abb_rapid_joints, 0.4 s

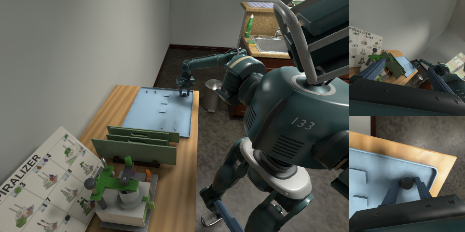R joints 100 139 -116 88 84 -70 -130, 7 -669 18, 2 0 -100, -99 15 -2, 44. L joints 56 33 -15 88 -58 85 -19, 483 134 423, -7 -99 -10, -91 2 42, 110. Torso joints 460. Base. Camera 537 190 715, -35 -66 -66, -89 46 1
T_ROB_R: MoveAbsJ [99.8,139.2,-115.8,87.7,84.0,-69.9,-130.4], vmax, fine, tool0;
T_ROB_R: g_MoveTo 44.4;
T_ROB_L: MoveAbsJ [55.8,32.5,-15.2,88.2,-57.5,85.0,-19.3], vmax, fine, tool0;
T_ROB_L: g_MoveTo 110.0;
Set_torso [460.1];
Set_base [0.0,0.0,0.0];

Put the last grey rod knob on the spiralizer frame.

T_ROB_R: MoveAbsJ [99.7,139.2,-115.8,88.0,83.6,-69.8,-130.0], vmax, fine, tool0;
T_ROB_R: g_MoveTo 2.7;
Set_base [0.0,0.1,0.0];
